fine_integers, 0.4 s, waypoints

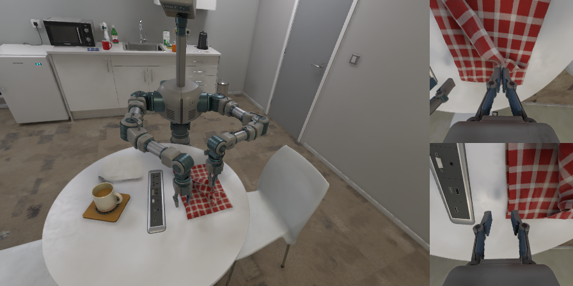R 651 -19 818, 2 0 -100, -20 98 0, 39. L 568 126 833, 8 -3 -100, -19 98 -4, 3. Base. Camera 1241 -56 1562, -79 20 -57, 18 98 10
65083,-1915,81786,-3145,31039,-37,3927,56842,12577,83346,-2904,30481,-511,260,0,0,0

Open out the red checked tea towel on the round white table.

65546,2326,79725,-3147,30957,-28,3926,54748,15373,84082,-2918,30568,-474,518,2,20,1
